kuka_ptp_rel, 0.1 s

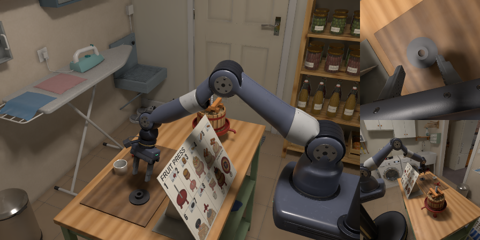R joints -5 65 56 23 54 -82, 670 128 114, 9 33 -94, 96 -27 0, 58. Torso joints 585. Base. Camera 127 928 942, 36 -77 -52, -91 -40 -3

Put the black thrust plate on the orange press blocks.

PTP_REL {A1 -0.05, A2 0.08, A3 0.04, A4 0.03, A5 -0.13, A6 -0.01}
